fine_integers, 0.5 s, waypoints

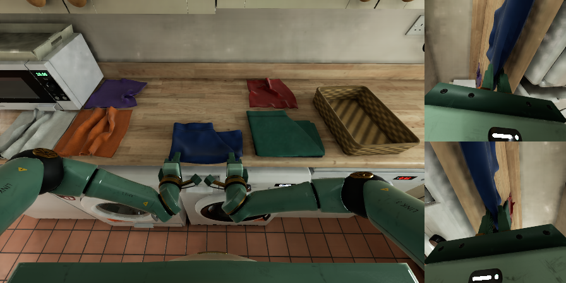R 467 -71 965, 96 0 -29, 29 1 96, 11. L 469 131 966, 96 0 -29, -29 0 -96, 9. Base. Head 0 52. Camera 100 0 1527, 62 0 -78, 0 -100 0
46654,-7132,96549,14184,14303,10525,1130,46861,13081,96641,-14221,14188,-10579,865,0,0,0,14,9020

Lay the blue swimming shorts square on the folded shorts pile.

58320,-7249,112975,16653,16634,8315,530,58353,13042,113246,-16597,16601,-8412,446,-10,8,1,14,9024
